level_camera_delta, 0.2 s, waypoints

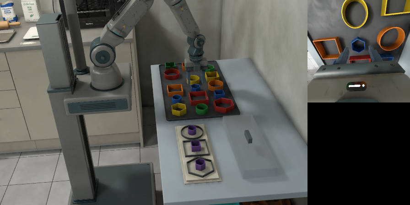R 162 888 1631, -1 100 -1, 100 1 4, 60. Base. Camera 949, -3 52 85, 100 6 0

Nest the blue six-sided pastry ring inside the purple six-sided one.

R498515499 B500500500
